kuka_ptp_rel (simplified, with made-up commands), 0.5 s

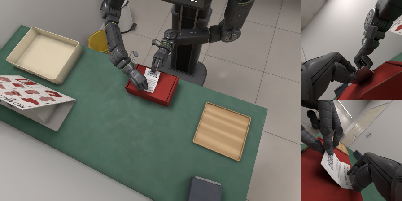R joints 12 34 -35 108 70 -43 -41, 438 -45 82, 17 38 -91, 37 83 41, 0, tips 17 37 67, 15 40 104, 5 37 62, -9 34 56, -19 33 50. L joints -11 9 -64 104 -100 -66 95, 352 -41 113, 85 -2 -53, -53 -8 -84, 0, tips 13 -31 104, 20 -40 105, 5 -42 104, -8 -36 47, -18 -35 43. Torso joints 792. Base. Camera 734 192 869, -29 -22 -93, -40 91 -9

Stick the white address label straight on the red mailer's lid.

R: PTP_REL {A1 -0.01, A2 0.11, A3 -0.06, A4 -0.59, A5 0.98, A6 0.14, A7 -1.09}
R: SET_index({index_x 0.1, index_y 1.0, index_z -0.2})
L: GRIP(6.1)
L: SET_thumb({thumb_x -0.1, thumb_y 10.8, thumb_z 1.4})
L: SET_index({index_x 1.0, index_y -10.3, index_z 2.1})
L: SET_middle({middle_x 0.1, middle_y -9.3, middle_z 1.0})
L: SET_little({little_x -0.1, little_y 0.0, little_z 1.0})
